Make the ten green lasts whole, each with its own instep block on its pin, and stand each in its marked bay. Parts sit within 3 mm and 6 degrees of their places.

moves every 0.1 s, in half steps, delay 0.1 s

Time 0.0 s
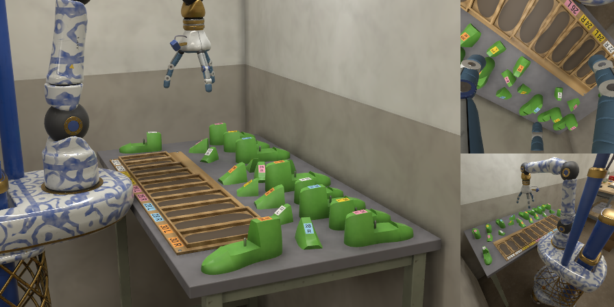C516 R474577700500600500452500588142t500418647i571541647m429541647e405509659

hold
R500494500
R500480500e500482500
R500464500e500464500
R500454500e500456500
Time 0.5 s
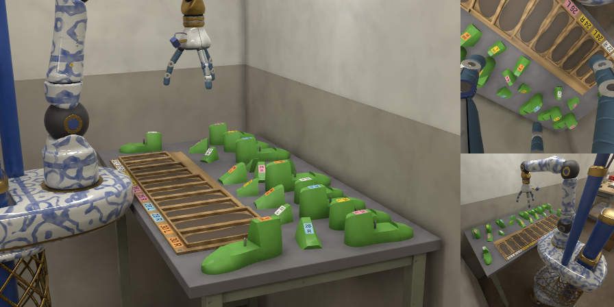C516 R474573700500600500452500588142t500418647i571541647m429541647e405506659

R500450500e500458500
R500452500e500458500
R500462500e500458500
R500476500e500462500
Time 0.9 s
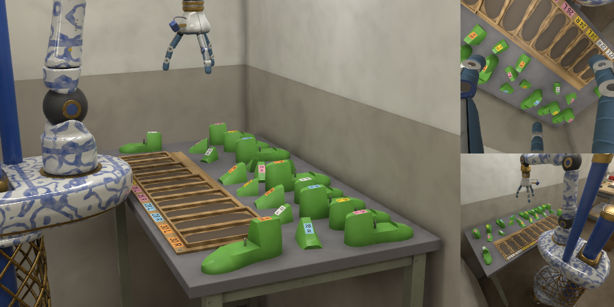C516 R474563700500600500452500588142t500418647i571541647m429541647e405496659

hold
hold
hold
hold
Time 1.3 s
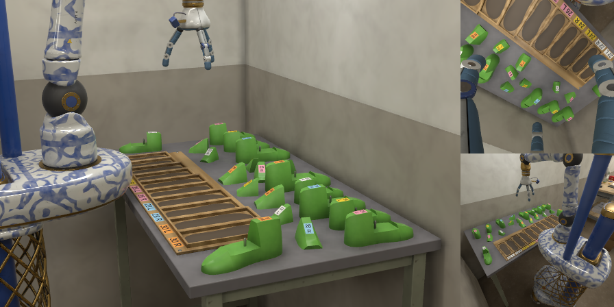C516 R474562700500600500452500588142t500418647i571541647m429541647e405494659

hold
R506514503
R513532505500502500500
R525556513
R534576520500504500500
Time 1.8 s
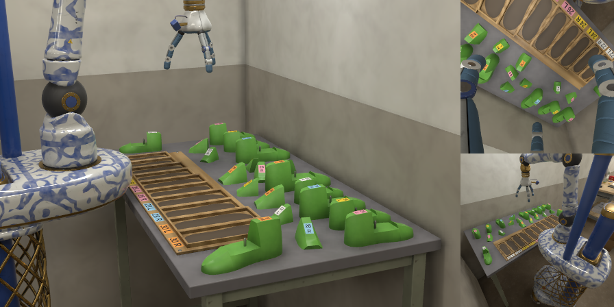C516 R475565701500600500452500588142t500418647i571541647m429541647e406494660

R540598522500504500500
R544612525500504500500
R546622525500506498500
R546626525502506498500
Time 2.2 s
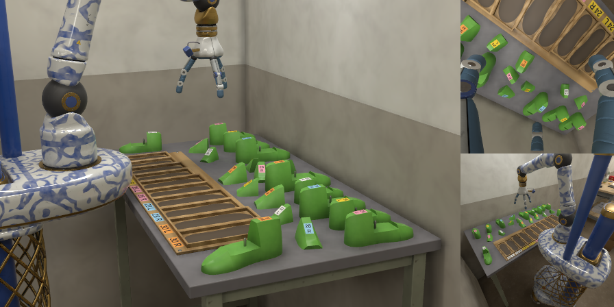C516 R483585706499600499455500589142t500418647i571541647m429541647e418498667

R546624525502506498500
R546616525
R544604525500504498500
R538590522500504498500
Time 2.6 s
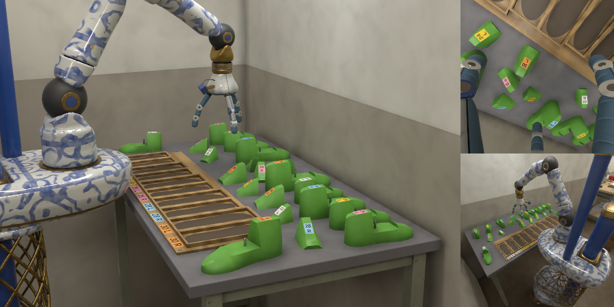C516 R493611711499600500458500591142t500418647i571541647m429541647e434507677

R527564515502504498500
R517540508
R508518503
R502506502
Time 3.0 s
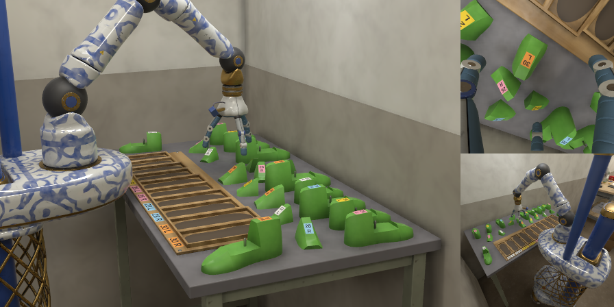C516 R500626715499600500461500592142t500418647i571541647m429541647e444516682

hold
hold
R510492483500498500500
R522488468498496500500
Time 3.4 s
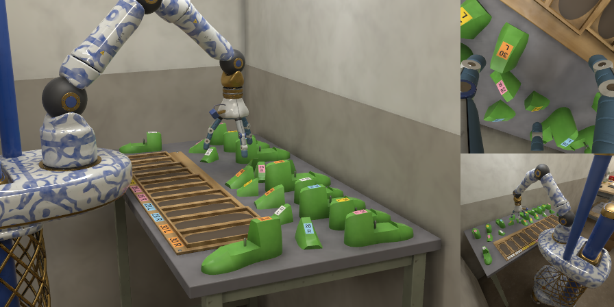C516 R500627715500600500460500592142t500418647i571541647m429541647e445516682

R526496461498494500500
R522506464500494500500
R513508477
hold
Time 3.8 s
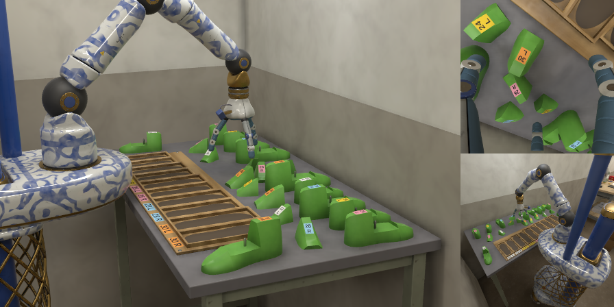C516 R505626708500600500457500590142t500418647i571541647m429541647e446516679

hold
R500498500
hold
hold
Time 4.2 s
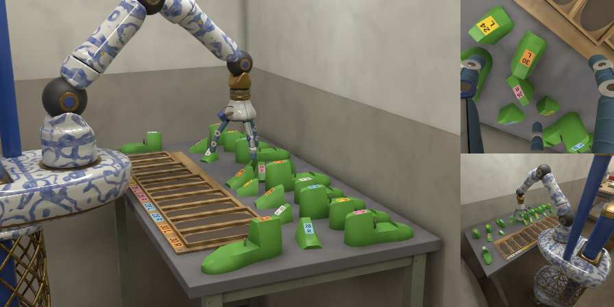C516 R505626707500600500457500590142t500418647i571541647m429541647e447516678

Rt500503499i495497500m505497500
Ri480488506m520488506
Rt500504500i478488506m522488506
Rt500506501i478488504m522488504
Rt500507500i478487501m522487501
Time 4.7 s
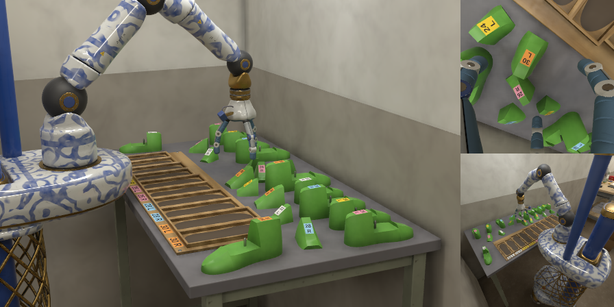C516 R505626707500600500457500590117t500422646i553530652m447530652e447516678

Rt500507500i478487499m522487499
Rt500505500i479487497m521487497
Ri480489496m520489496
Rt500501500i483490496m517490496
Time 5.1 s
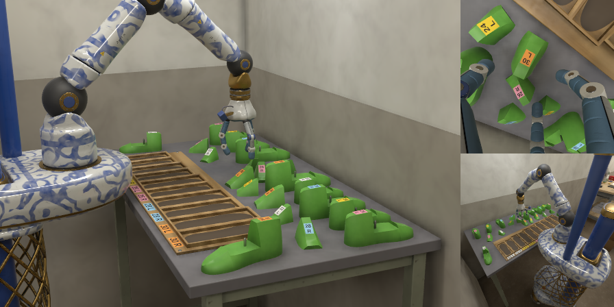C516 R505626707500600500457500590071t500431647i527515651m473515651e447516678

Ri486492497m514492497
hold
hold
R502540500t500498500
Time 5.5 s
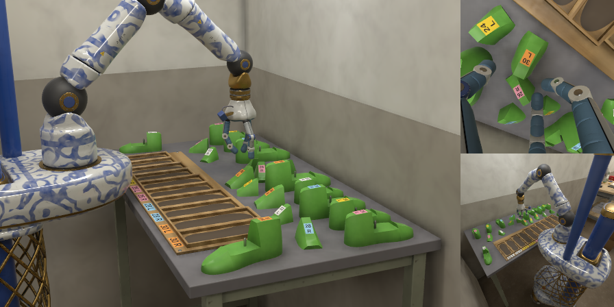C516 R505626707500600500457500590047t500431647i511506647m489506647e447516678

R502578500498500498500
R502586500t500498500
R500574498e526538521
R498554496
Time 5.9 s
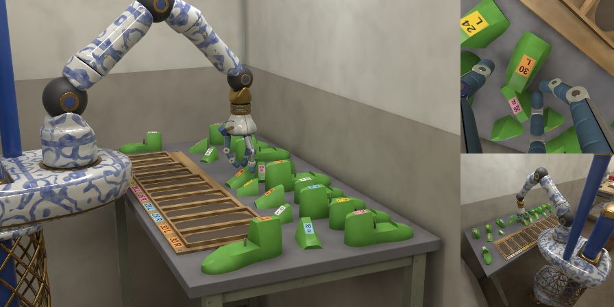C516 R506641707500600499457501590047t500429647i510506647m490506647e453524682

R500534498
R500516498
hold
hold
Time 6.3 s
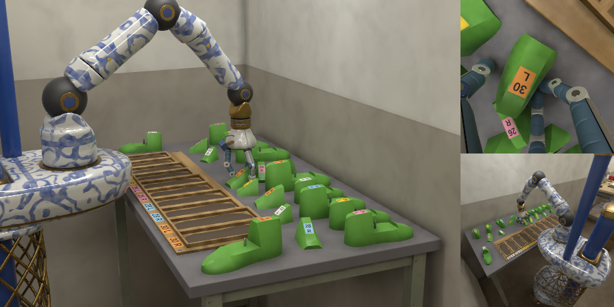C516 R506648706501600499457501590047t500429647i510506647m490506647e455527683

Rt500512500i500500499m500500499
Rt500523502
Rt500517503
Rt500521499
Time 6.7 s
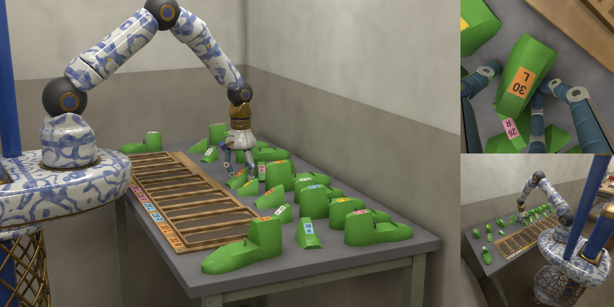C516 R506648706501600499457501590037t500443648i510506646m490506646e455527683

Rt500525497i501498501m499499501
Rt500525496i501496500m499496500
Rt500525496i502490500m498491500
Rt500524495i499488498m500488498
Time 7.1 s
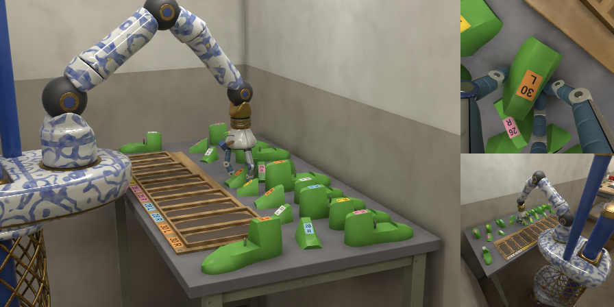C516 R506647706501600499457501590037t500451648i510512648m490512648e455527683

Ri497486497m502487497
Ri495485494m504486495
hold
hold
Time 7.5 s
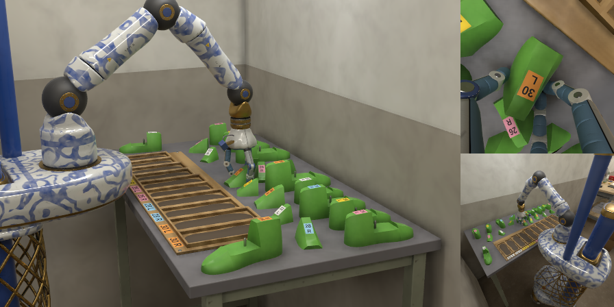C516 R506647706501600499457501590037t500451648i510512648m490511648e455527683

R504474498500510502500
R510442497500522502500
R519412490500542500500
R526400487500560500500
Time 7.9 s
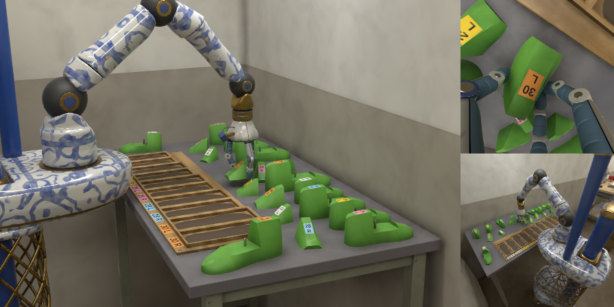C516 R508636705500600499473501596036t500452648i509512647m490511648e451522682

R532420483500574500500
R536454482500580500500
R536482482500582500500
R534494482500584500500
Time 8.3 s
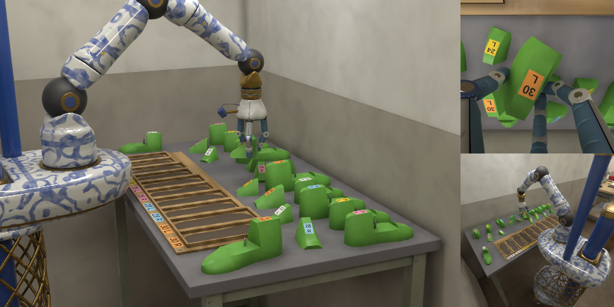C516 R515625701500600500530500595036t500452648i509512647m490511648e449520682

R534500480500584500500
R536500482500582498500
R534502482500582498500e512524519
R534500482500584498500
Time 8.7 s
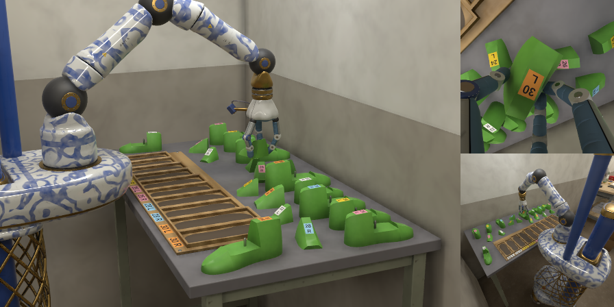C516 R522624698500600500576500565036t500452648i509512647m490511648e452523684

R534500482498584498500
R534500482498582498500
R536500482500582498500
R536500480500584498500
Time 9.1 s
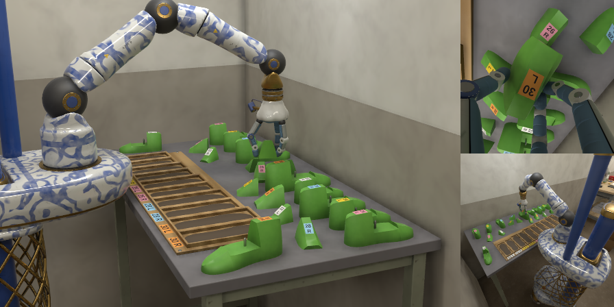C516 R530625694501600499600499501036t500452648i509512647m490511648e456531688

R534500480498584498500
R534500482498584498500
R534500482498582498500
R534500482498582500500
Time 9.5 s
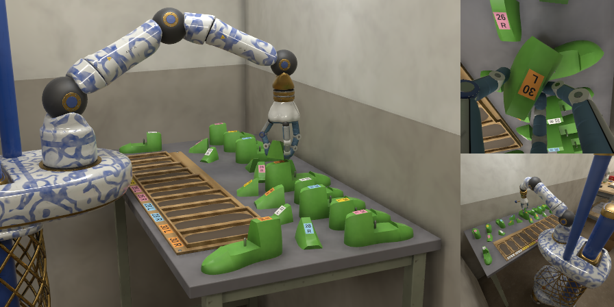C516 R538625689501600498581498442036t500452648i509512647m490511648e460538689

R532500483500578500500
R528500485500568498500
R519500488498550498500
R511500493498530500500
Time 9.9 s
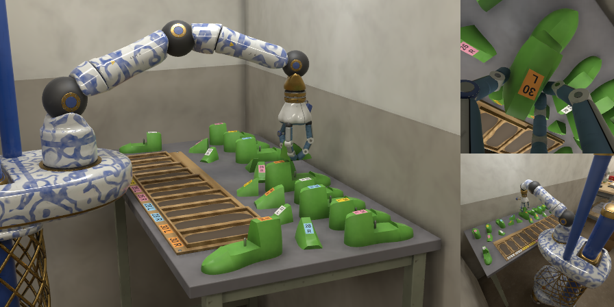C516 R544625686500600497543497410036t500452648i509512647m490511648e465546687

R506500499500514500500
hold
hold
hold
R502516504501500494500
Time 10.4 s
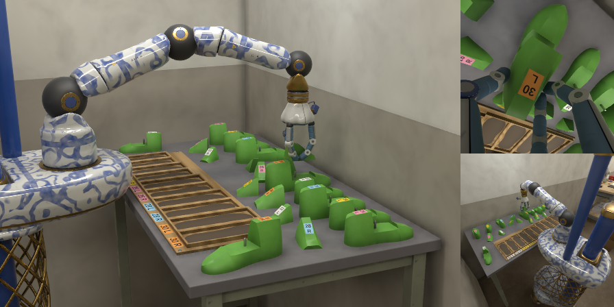C516 R545625686499600497538497407036t500452648i509512647m490511648e466547687

R503532508501502490500
R501534506
R500528502
R498516500
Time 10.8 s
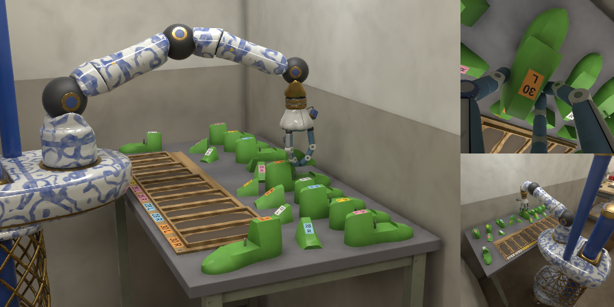C516 R545631687504600497537496407036t500452648i509512647m490511648e465548689

hold
R500498500
hold
R500500498
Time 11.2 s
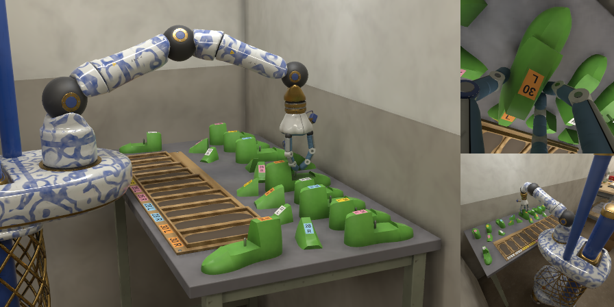C516 R545632687504600497537496407036t500452648i509512647m490511648e465548689

R498504498
R498510498502498498500e499504508
R500514500e499506506
R500516500
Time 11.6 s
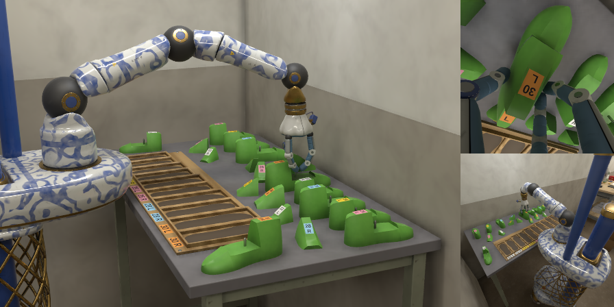C516 R545634687504600498537496407036t500452648i509512647m490511648e465549690

R500518500
R500518500
R500516500
R500512500
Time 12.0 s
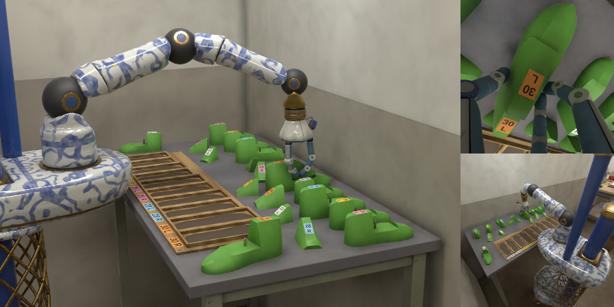C516 R545638687504600498537496407036t500452648i509512647m490511648e466551690

R500506500
hold
hold
Rt500482498i506503499m494503499
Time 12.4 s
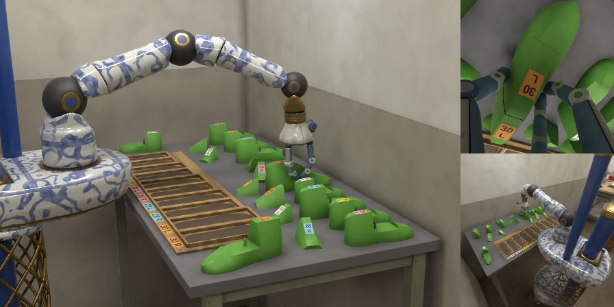C516 R545639687505600498537496407036t500452648i509512647m490511648e466551690

Rt500481498
Rt500481497i505504499
Rt500487498i507504500m493504500
Rt500494501i508502501m492502501
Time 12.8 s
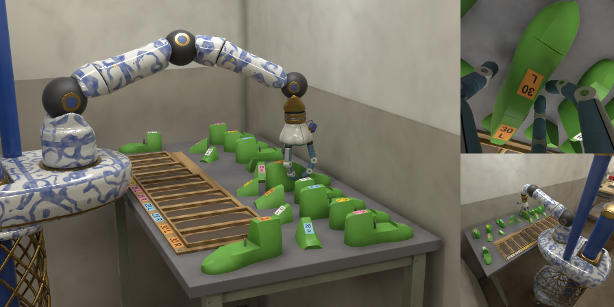C516 R545639687505600498537496407058t500431645i515515646m484514647e466551690

Rt500498501i507500501m493500500
Rt500502501i505498500
Rm498499500
Rt500502501m499499500
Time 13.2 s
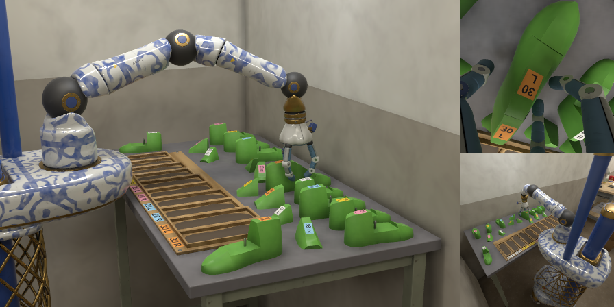C516 R545639687505600498537496407066t500431647i522514646m477514647e466551690

hold
Rt500501500
hold
R500502498500502502500
R501510494504508504500
R501518488505512507500
R499522492503510506500
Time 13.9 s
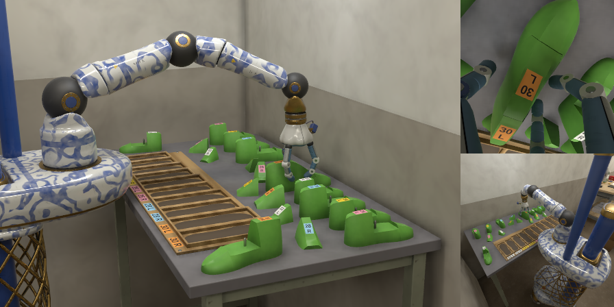C516 R545641686502600499534499406065t500431647i523514646m477513647e468553688

R500522498502504502500
R500516502
R500506500
hold
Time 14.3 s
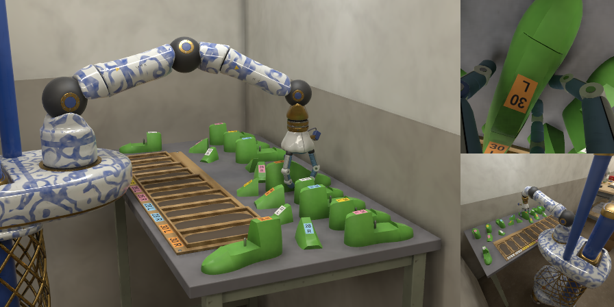C516 R545645686500600500531500405065t500431647i523514646m477513647e469556687

hold
Rt500514500
Rt500525501
Rt500514504
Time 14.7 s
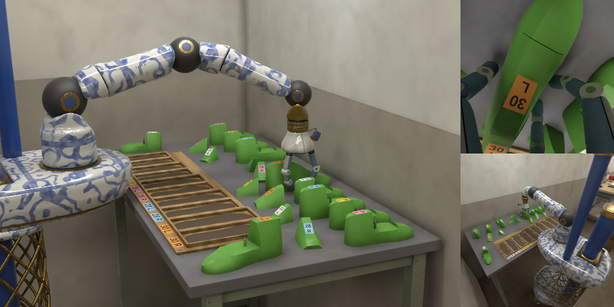C516 R545645686500600501531500405058t500443647i523514646m477513647e469556687

Rt500521500
Rt500527495i501497500m500498499
Rt500526495i501494500m500495499
Ri501488500m499490499
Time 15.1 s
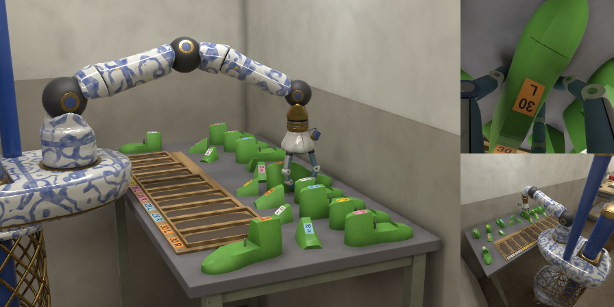C516 R545644686501600500531500405056t500452648i523520647m477520647e469556687

Ri498486499m501486498
Ri496484498m503485497
Ri494483496m505484496
hold
